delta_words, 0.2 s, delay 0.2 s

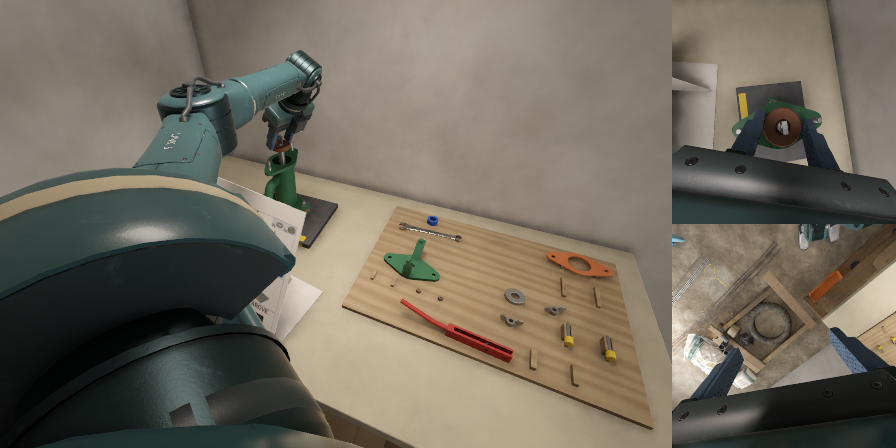R 489 190 -205, 0 100 0, -58 0 81, 110. L -142 370 766, -36 87 34, 68 0 74, 47. Base. Head 54 40. Camera 618, 0 64 76, 100 0 0

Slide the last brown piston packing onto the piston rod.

R right 0 L down 10 close 5 E500500
